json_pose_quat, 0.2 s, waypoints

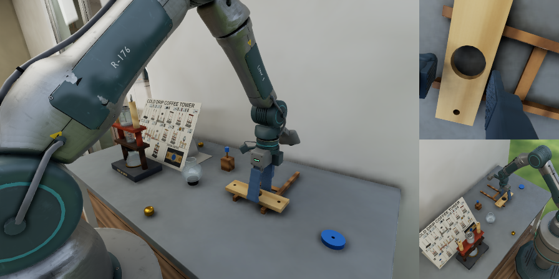R 553 -144 32, -1 2 -100, 98 -18 -1, 66. Base. Camera -23 -320 423, 79 51 -34, 52 -85 -7
{"arm": {"position": [0.553, -0.144, 0.032], "rotation": [0.012, -0.769, -0.639, -0.005], "gripper": 0.066}, "base": [0.000, 0.000, 0.000]}

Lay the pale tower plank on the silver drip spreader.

{"arm": {"position": [0.551, -0.143, 0.020], "rotation": [0.011, -0.769, -0.639, -0.006]}}
